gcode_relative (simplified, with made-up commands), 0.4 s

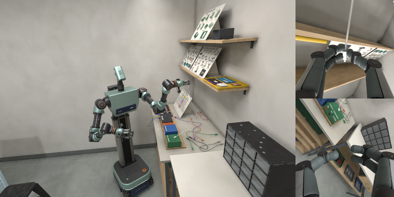R 495 -117 1057, 43 79 -43, 57 12 81, 23, tips 0 -21 129, 12 20 131, -12 20 131. L 540 466 1411, -1 99 -12, -97 -4 -24, 3, tips 0 11 145, 12 -7 147, -12 -10 147. Base. Camera 1527 -531 1800, -81 46 -35, 52 85 -8

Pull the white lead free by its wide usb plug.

T1 G91 G1 X1.3 Y-4.9 Z0.1 A2.2 B1.9 C-1.9 S23.6
T2 G91 G1 X-0.6 Y-15.5 Z42.8 A1.5 B3.5 C-1.0 S0.0
